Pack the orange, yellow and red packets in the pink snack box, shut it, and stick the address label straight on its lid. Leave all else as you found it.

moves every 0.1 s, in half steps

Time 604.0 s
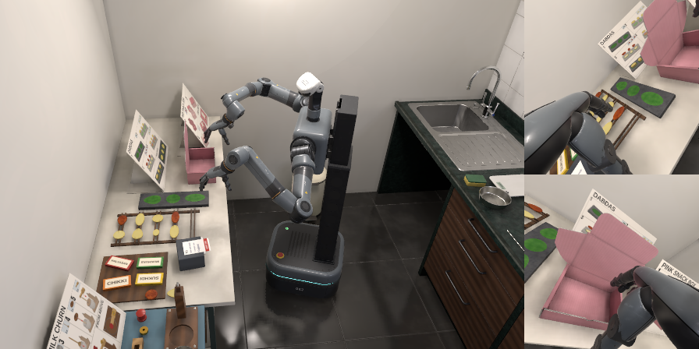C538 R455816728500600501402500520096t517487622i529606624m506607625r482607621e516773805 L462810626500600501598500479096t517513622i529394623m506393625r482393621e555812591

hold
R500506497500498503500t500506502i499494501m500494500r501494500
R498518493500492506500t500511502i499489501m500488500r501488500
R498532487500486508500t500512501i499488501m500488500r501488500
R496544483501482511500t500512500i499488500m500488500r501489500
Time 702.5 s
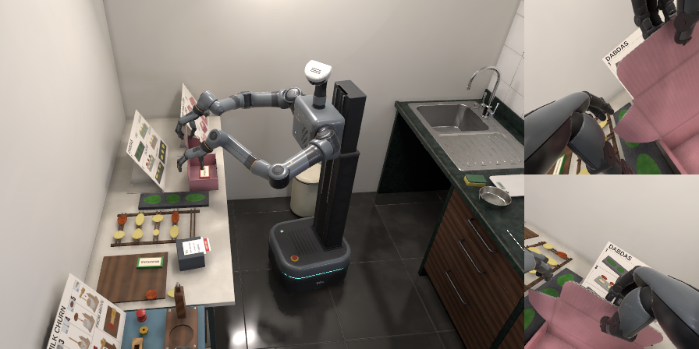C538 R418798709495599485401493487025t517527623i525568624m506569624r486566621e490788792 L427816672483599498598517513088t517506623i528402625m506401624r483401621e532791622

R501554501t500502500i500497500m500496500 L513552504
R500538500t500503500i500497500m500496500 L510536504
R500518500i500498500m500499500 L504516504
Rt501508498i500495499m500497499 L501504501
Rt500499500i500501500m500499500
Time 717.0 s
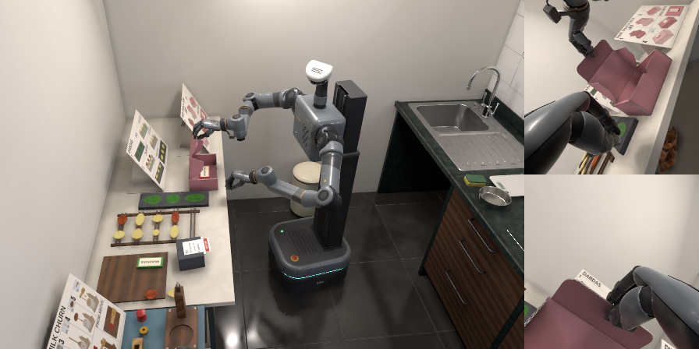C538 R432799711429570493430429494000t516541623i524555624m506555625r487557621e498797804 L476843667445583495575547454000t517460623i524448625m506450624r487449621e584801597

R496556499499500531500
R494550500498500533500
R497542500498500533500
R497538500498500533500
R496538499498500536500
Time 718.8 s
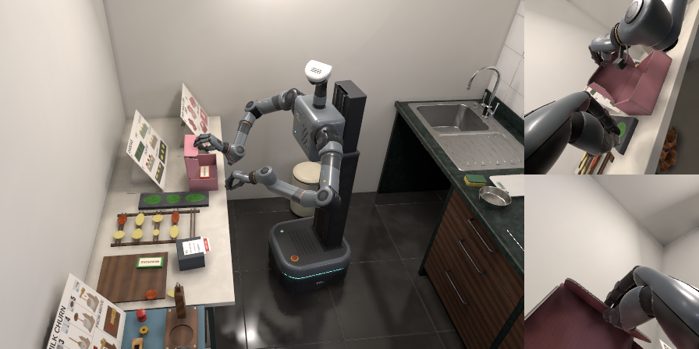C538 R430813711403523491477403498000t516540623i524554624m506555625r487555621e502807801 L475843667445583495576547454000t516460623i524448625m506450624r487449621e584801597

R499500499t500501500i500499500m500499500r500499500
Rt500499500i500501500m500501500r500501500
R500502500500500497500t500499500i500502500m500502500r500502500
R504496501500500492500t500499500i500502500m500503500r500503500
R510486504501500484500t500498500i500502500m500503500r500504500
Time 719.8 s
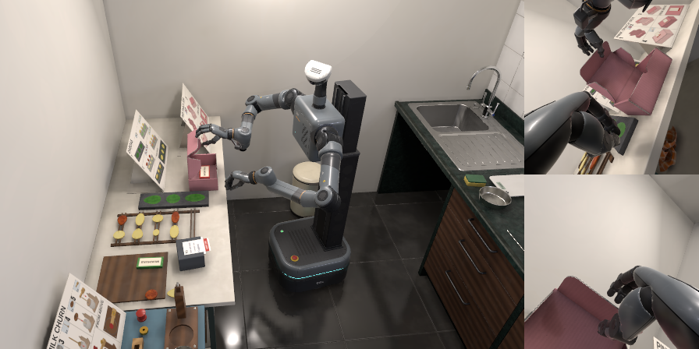C538 R437802713417555493445417496048t517517624i527582624m506580625r485575621e503802807 L475843668445583494575547454000t516460623i524449625m506450624r487449621e584801597

R516454501502500464500t500481500i501513501m500515500r499516501 L496516534492510503500
R514458502502500464500t500481500i501512501m500516500r498518500 L493526558488514508500e466532520
R513460501502500464500t500482499i501515500m500517500r498520499 L493534577484518509500
R506464500502500464500t500485498i501513499m500515500r498518499 L492538584484522509500
R499470499502500464500 L493538583484522509500
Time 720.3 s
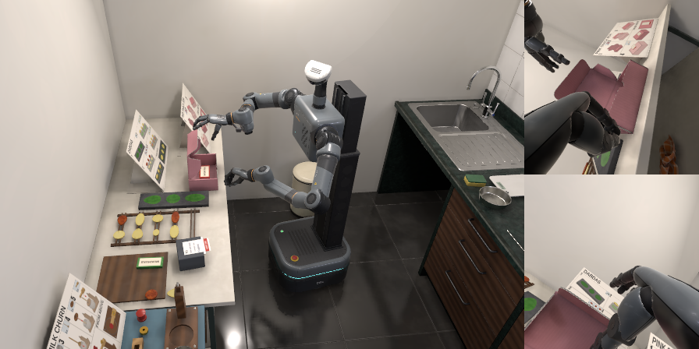C538 R441793713440580494420440493096t517489623i529604624m506605625r482605621e499797805 L473852686438578493563544436000t516460623i524449625m506450624r487449621e575811603

R489480498504500466500e478476477 L493536580485520508500
R479488497504500466500e477474474 L491532573486518506500
R467494498502500464500 L486526560488514505500
R462500498502502464500 L483520546490512505500
R460502497502500464500 L479512529
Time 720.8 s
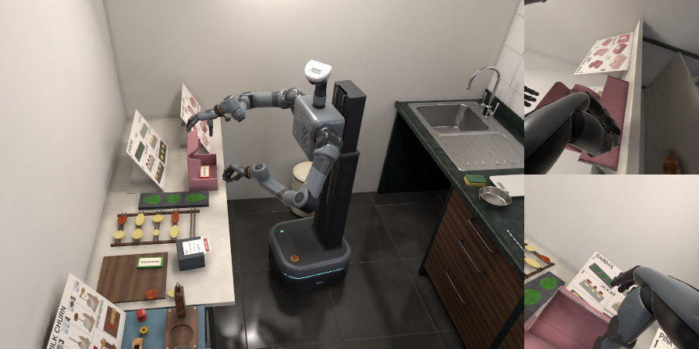C538 R434791712470595498405470492096t517487622i529606623m506607625r482607621e493791798 L469859703432573493551539423000t516460623i524449625m506450624r487449621e564818613

R460502497501500466500 L475506516499504501500e474500514
R460502497501500466500 L472502510
R462504498502500467500 L472500507
R469504499501500474500 L478498504
R480502498500500482500 L485498502
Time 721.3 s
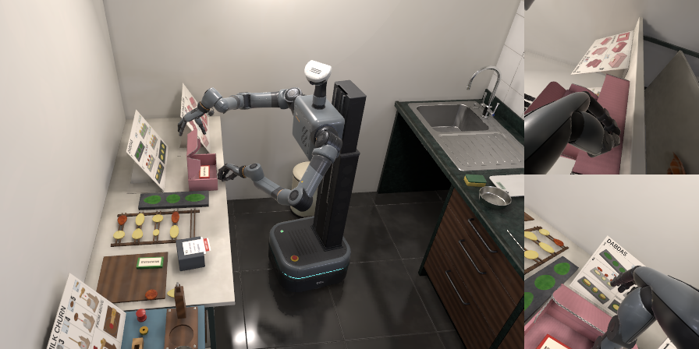C538 R425793712499600500400499491096t517487622i529606623m506607625r482607621e488786787 L462859705432573493550539423000t516460623i524449625m506450624r487449621e558818617

R491498498
R497498500
hold
R501500501500500500500 L500500500
R500500500
hold
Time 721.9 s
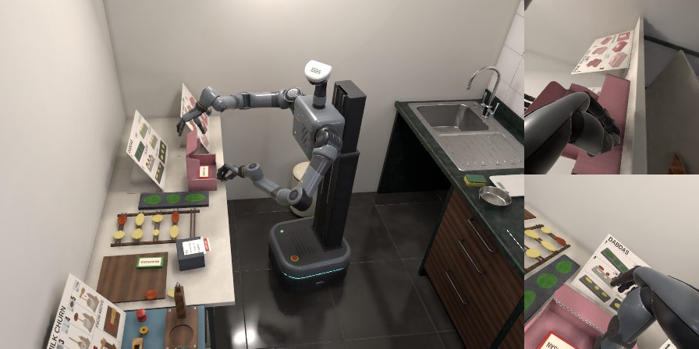C538 R425792711501600500400501491096t517487622i529606623m506607625r482607621e487785786 L461859705432573493550539423000t516460623i524449625m506450624r487449621e557818617

hold
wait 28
R500518500
R500540500
R499566501499498501500
R501580501e515532522
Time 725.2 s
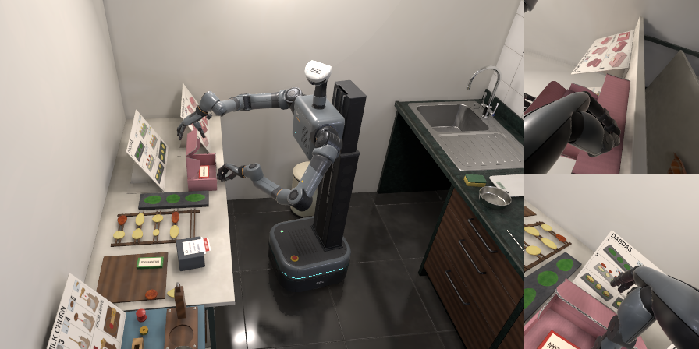C538 R424800711501600500400501490096t517487622i529606623m506607625r482607621e489789787 L461859705432573493550539423000t516460623i524449625m506450624r487449621e557818617

R510576504
R521556503
R536536502501498493500
R544516502502498486500
R548508503502500480500
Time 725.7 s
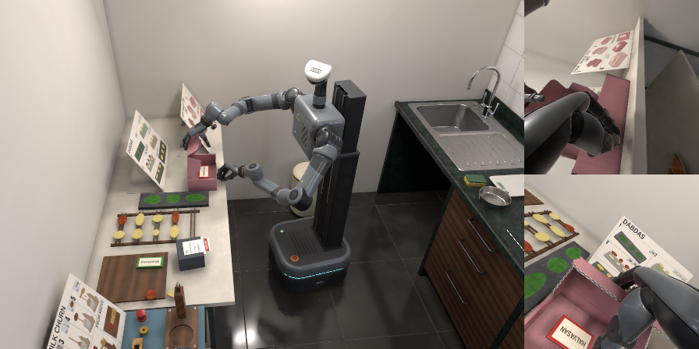C538 R430814712504600500401504489096t517487622i529606623m506607625r482607621e492796792 L461859705432573493550539423000t516460623i524449625m506450624r487449621e557818617

R548510503503500476500
R545518503503500476500
R540526503502500477500m500499500
R527540503502500480500
R514548502502500486500m500498500
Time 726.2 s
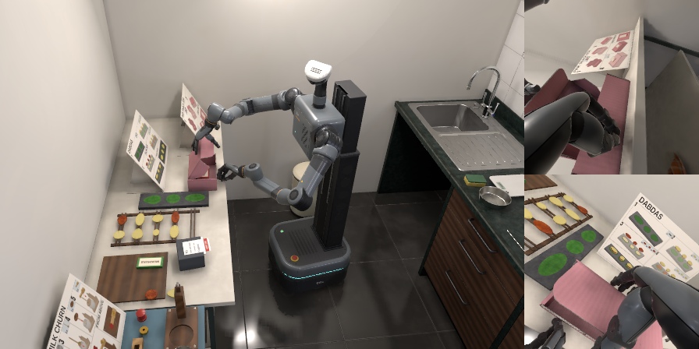C538 R443819713525597502404525490096t517487622i529607623m506608624r482607621e493798792 L461859705432573493550539423000t516460623i524449625m506450624r487449621e557818617

R504546501
R500536500i500498500
R499526501t500504502
R497516500t501506502m500497501
Ri500499501
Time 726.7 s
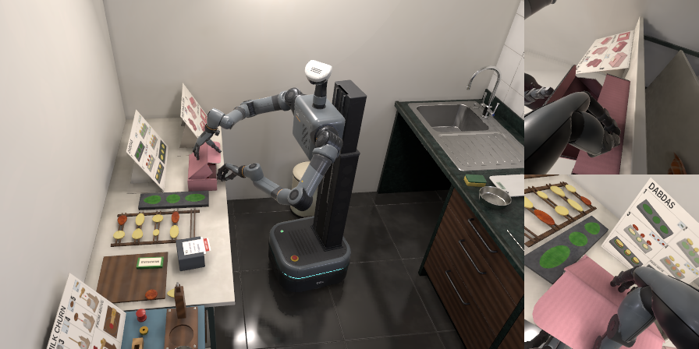C538 R444827714527596503404527490096t517485621i529605623m506607624r482607621e495801792 L461859705432573493550539423000t516460623i524449625m506450624r487449621e557818617

R500502500500500500500
Rt500502501i500497501
Ri500496501m500499501
hold
Ri500496501
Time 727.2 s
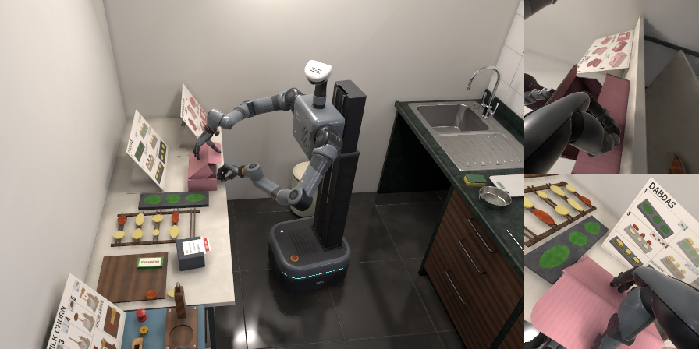C538 R444827714527596503404527490096t517488622i529604624m506606625r482607621e495801792 L461859705432573493550539423000t516460623i524449625m506450624r487449621e557818617

R500500500500500500500t500505501i499491502m500497500r500497500
R500506500499500507500i499492501m500496499r500495500 L504496498504504498500
R500512500498500517500r500495500 L511490497511508497500
R501514501498500523500t500507501i500495500m500495500r500495500 L518484495520514496500
R503514503499500526500t500504501i500495500m500494500r500495500e514506526 L522480493525518493500
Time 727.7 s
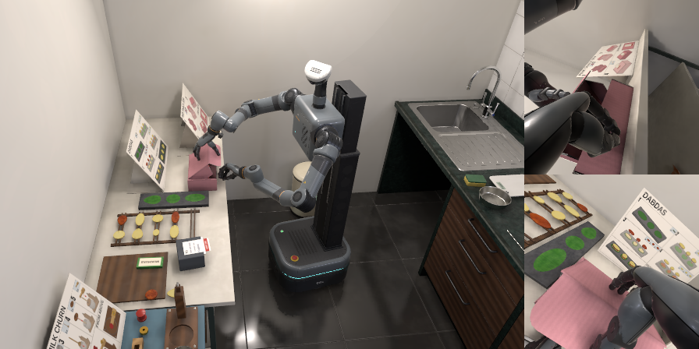C538 R443829713514599501402514490089t517492623i528596625m506600624r483600621e497803795 L464857705434575506545546424000t516460623i524449625m506450624r487449621e561818615

R501514501498500523500i500495500m500494500r500495500 L524478492526520491500
R499514501498500520500i500501500m500495500r500495500 L524476492528520493500
R497512500498500520500i500502500m500495500r500495500 L519478493528520493500
R497510500498500517500m500495500r500495500 L515476495528520493500
R496510502499500516500m500495500r500495500 L507474495528520493500
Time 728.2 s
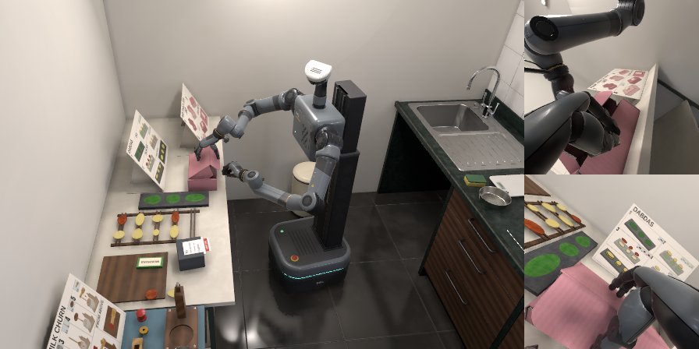C538 R443832713497600499401497489086t517491623i528596625m506591624r483592621e500805800 L470850704444573538535563430000t516460623i524449625m506450624r487449621e571820611

R496510502499500516500m500495500r500495500 L500474497528520493500
R496508502498500511500m500495500r500495500 L494472500528520493500
R497504500499500507500m500495500r500495500 L490470502528520493500
R497502500m500495500r500495500 L487470502528520493500
R500502500500500503500t500506501i500498500m500499500r500499500 L486470501525518493500
